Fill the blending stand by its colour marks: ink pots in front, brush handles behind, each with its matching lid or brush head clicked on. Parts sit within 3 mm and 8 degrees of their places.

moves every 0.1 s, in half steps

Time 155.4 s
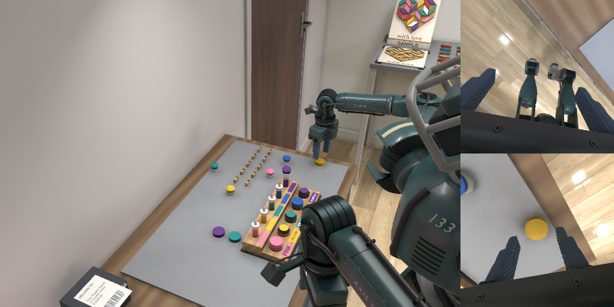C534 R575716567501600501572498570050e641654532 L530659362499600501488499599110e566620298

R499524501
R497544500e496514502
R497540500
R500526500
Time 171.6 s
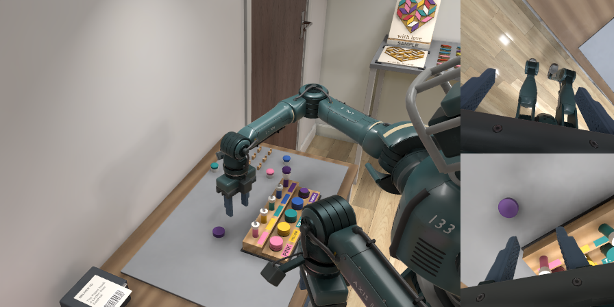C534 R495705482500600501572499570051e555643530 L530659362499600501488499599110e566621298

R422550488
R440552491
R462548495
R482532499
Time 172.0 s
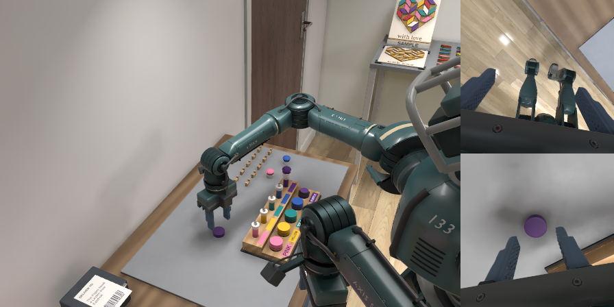C534 R484716480500600501572499570051e545647522 L530659362499600501488499599110e566621298

R494512500
hold
hold
R501524501
R501544501
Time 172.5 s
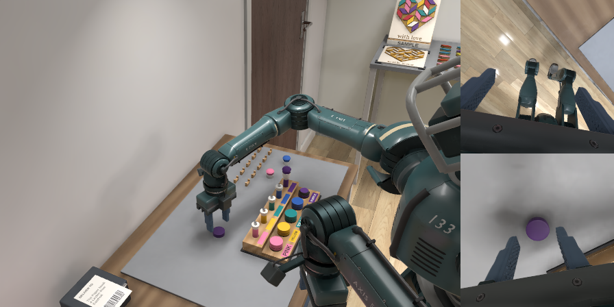C534 R484718480499600501571499570051e545648521 L530659362499600501488499599110e566621298

R500542500e494506495
R500528500e494500495
R500512500e499502499
R500504500e500502500
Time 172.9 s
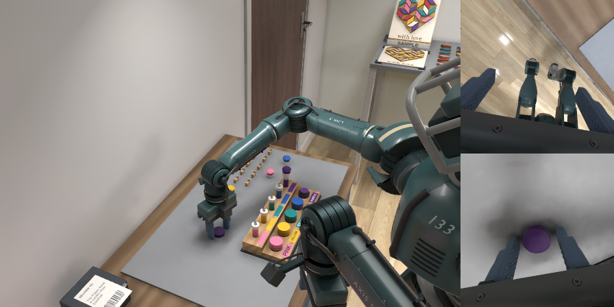C534 R484725480500600502571499570051e544649520 L530659362499600501488499599110e566621298

R500500500499502501460e501502501
R500500500500502500460
R500502500500500500460
R500502500500500500460
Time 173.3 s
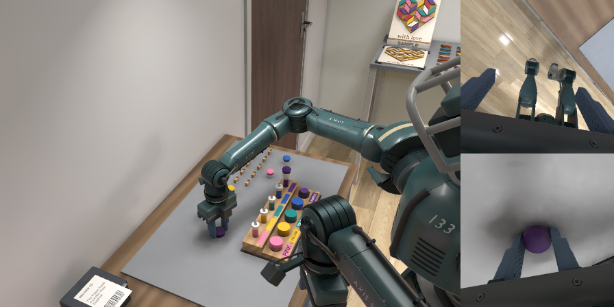C534 R484725480499600501572499569036e544649520 L530659362499600501488499599110e566621298

hold
hold
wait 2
R500474500
R503444503
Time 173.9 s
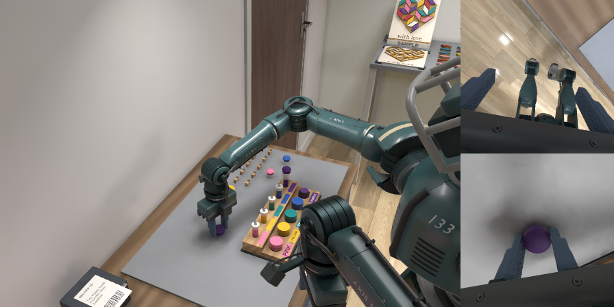C534 R484721480499600501572500569035e544649521 L530659362499600501488499599110e566621298

R515422508
R532416516
R549424526
R565442535
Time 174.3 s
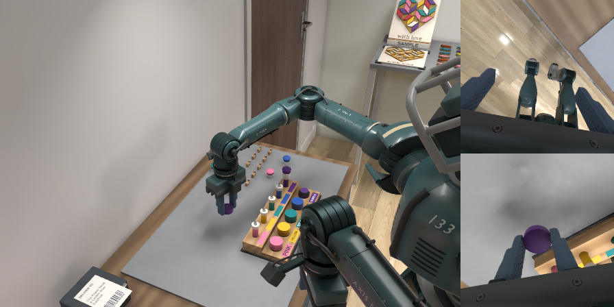C534 R492704485499600501572500569035e552643527 L530659362499600501488499599110e566621298

R576462542
R583476546
R587484547
R587490547
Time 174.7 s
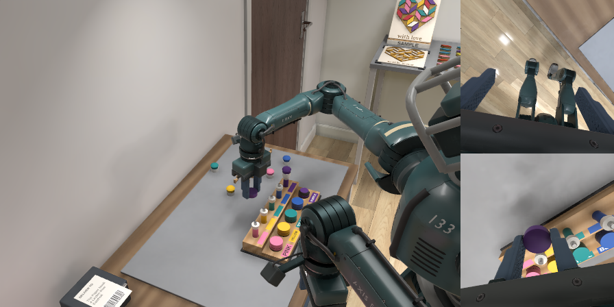C534 R511698495499600501572500569035e570644538 L530659362499600501488499599110e566621298

R587492547
R587492547
R587490547
R587492547
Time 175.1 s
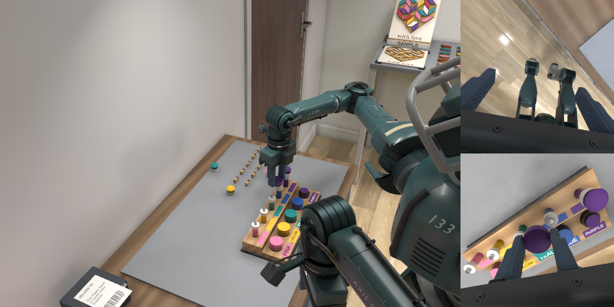C534 R527697504499600501572500569035e592649544 L530659362499600501488499599110e566621298

R587500547e608530501
R586512546e606536491
R577536540e601530484
R562556533e588518480
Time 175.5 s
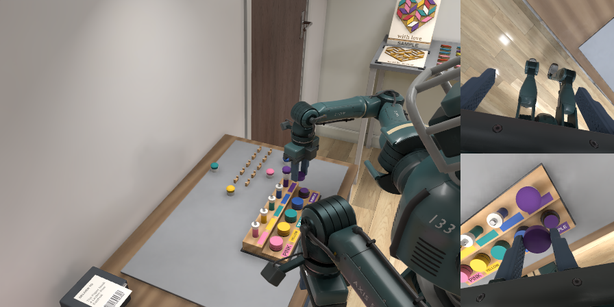C534 R548702515500600501572499569035e616655542 L530659362499600501488499599110e566621298

R538562521e557510485
R517558511
R506536505
R501512501
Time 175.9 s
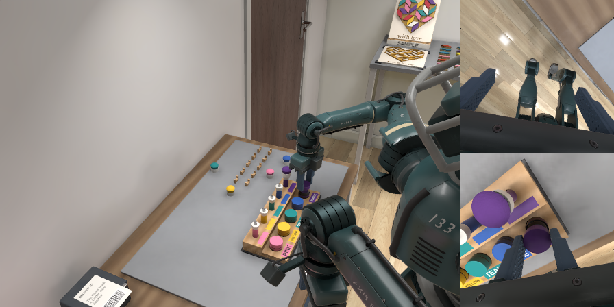C534 R552712518500600502572499569035e624656540 L530659362499600501488499599110e566620298

hold
hold
R499510499
R499520499
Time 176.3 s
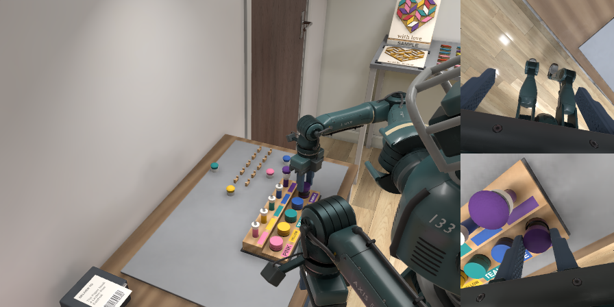C534 R552713517500600502572499569035e624656540 L530659362499600501488499599110e566620298

R500524500
R500522500
R500520500
R501518501
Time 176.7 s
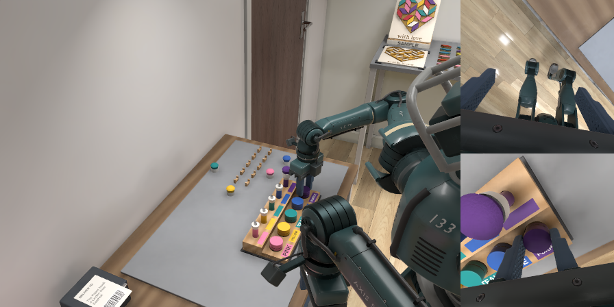C534 R552717518500600502572499569035e623655540 L530658362499600501488499599110e566620298

R503522503
R504528501
hold
hold
hold
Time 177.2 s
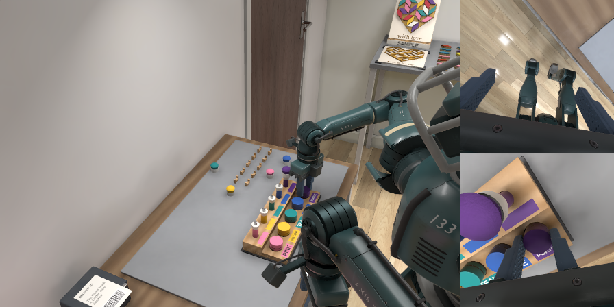C534 R552718518499600502572499569035e623655540 L530659361499600501488499599110e566620298

R501514501
R500504500e497506500
R500496500e500506500
R500490500e503502500
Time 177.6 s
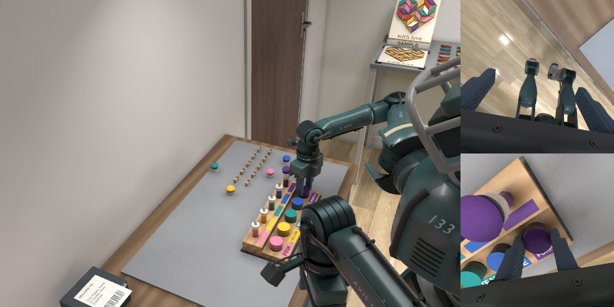C534 R552717518500600502572499569035e623656540 L530659362499600501488499599110e566621298

R500490500
hold
hold
hold
R500506500
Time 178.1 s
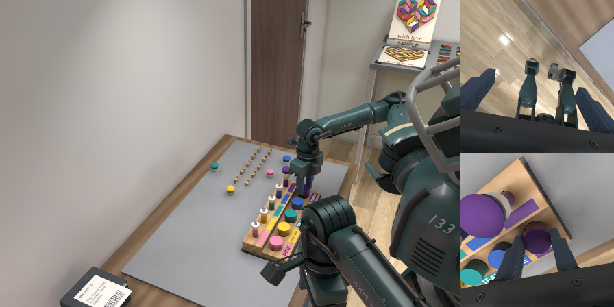C534 R552716518500600502572499569035e623656540 L530658362499600501488499599110e566620298

R500510500500498500513
R500508500
hold
hold
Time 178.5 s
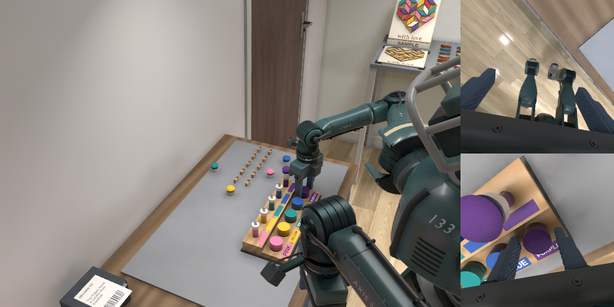C534 R552717518500600502572499570048e623656540 L530659362499600501488499599110e566621298

hold
hold
R500470500
R499436501500498500493e501506499
R496414504500496500500e494510500
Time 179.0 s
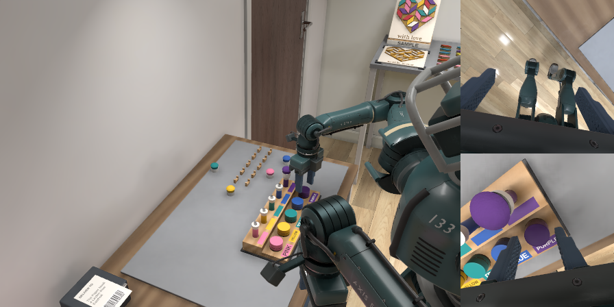C534 R552710518500600502571499570044e623656540 L530658362499600501488499599110e566620298

R491404510500494500500
R479406526500492500500e469478510
R465422544500492500500e467462513
R452462562500492500500e465468511
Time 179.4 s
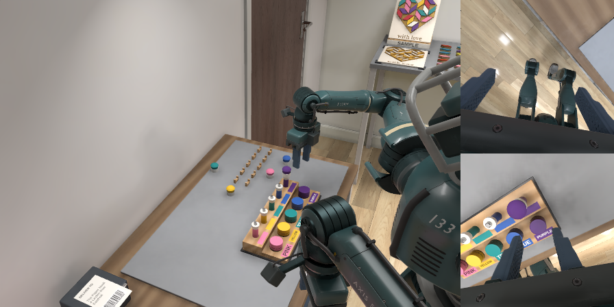C534 R547690523499600501568500574041e618653542 L530659362499600501488499599110e566621298

R444502573501492499500e457482509
R441532576501494499500e458490508
R444552573500494500500e462492506
R448566569501492501500e463494504
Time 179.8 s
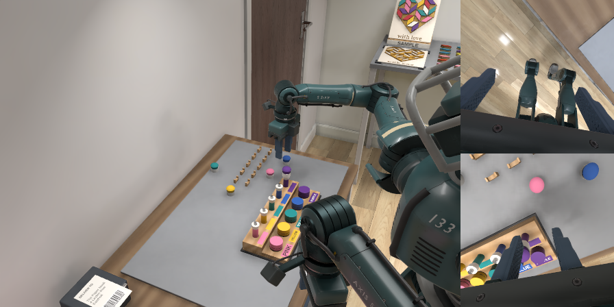C534 R536694537501600501564499577041e609650544 L530658362499600501488499599110e566620298

R455574559501492501500e462496503
R468574541501494501500e469498501
R483566525501494501500
R494540513
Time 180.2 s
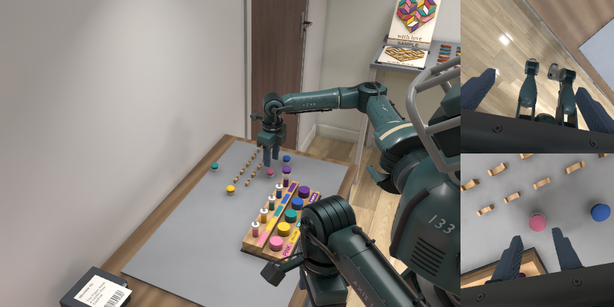C534 R528709548501600501560499580041e603649544 L530659362499600501488499599110e566621298

R499514504
R500502500
hold
R500504500
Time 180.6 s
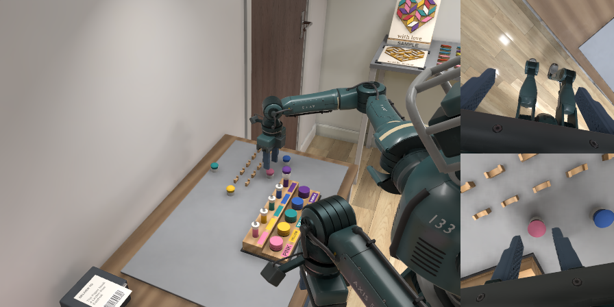C534 R528713549500600501559499581041e602649544 L530659362499600501488499599110e566621298

R500518500
R499534499
R499540499
R500538500
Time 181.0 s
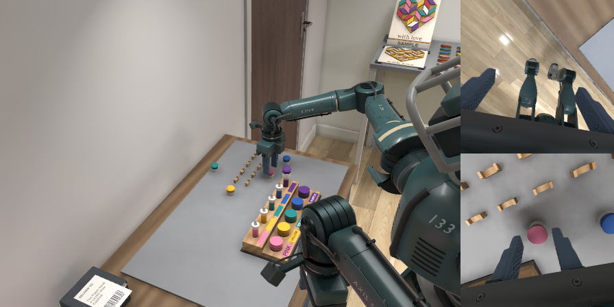C534 R527719549500600501559499581041e601649544 L530659362499600501488499599110e566621298

R500532500
R500524500
R501514501
hold
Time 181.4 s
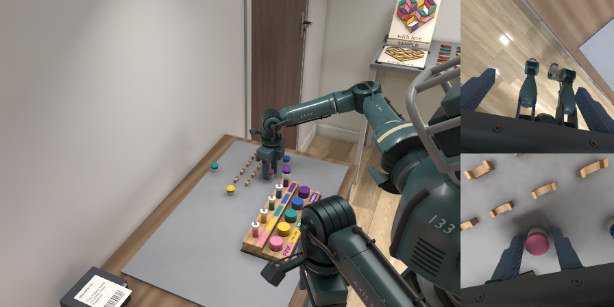C534 R528724549500600501559499581041e600649544 L530659362499600501488499599110e566621298

hold
R500498500500500500460
R499500499
hold
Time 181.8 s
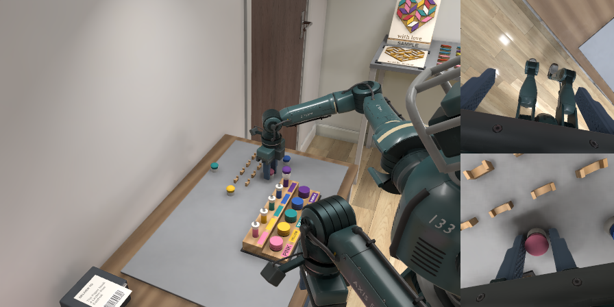C534 R528724549500600501559499581028e600649544 L530659362499600501488499599110e566621298

hold
hold
hold
R498474493
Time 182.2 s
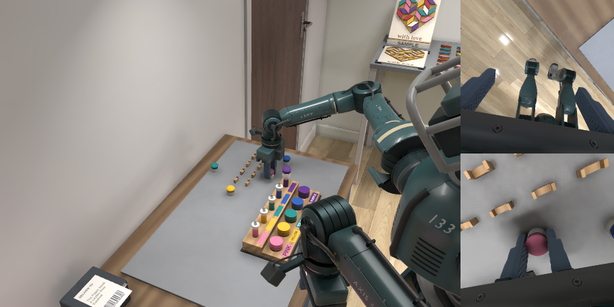C534 R528724549501600501559499581025e600649544 L530659362499600501488499599110e566621298

R495448479
R491440451
R485444424
R480454412
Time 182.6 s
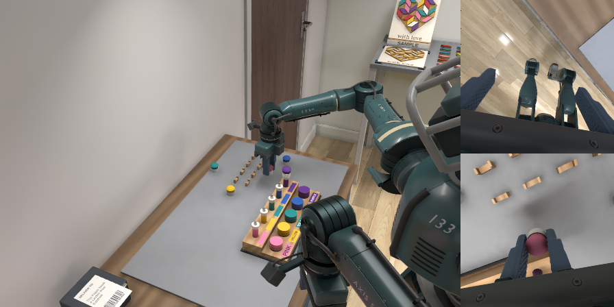C534 R525711536500600502559499581025e600648544 L530659362499600501488499599110e566621298

R479462405
R480466403
R480466403
R480466403
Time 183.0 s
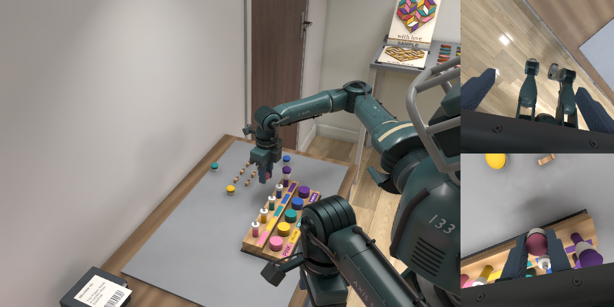C534 R520703514500600502559499581025e591648544 L530659362499600501488499599110e566621298

R479466405
R479468405
R480468403e428486481 Le499500501
R480468403
